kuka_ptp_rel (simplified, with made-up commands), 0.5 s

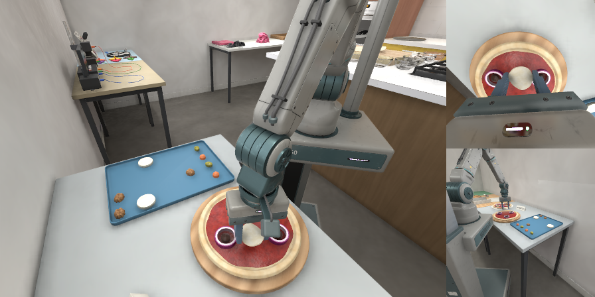R joints 9 36 -14 115 16 31 -55, 491 -161 875, 0 -1 -100, 36 -93 1, 49. Torso joints 545. Base. Camera 771 -160 1285, -81 -19 -56, -22 98 -1

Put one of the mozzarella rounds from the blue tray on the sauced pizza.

PTP_REL {A1 -1.12, A2 2.09, A3 0.05, A4 -0.89, A5 1.83, A6 -0.96, A7 0.31}
GRIP(48.9)
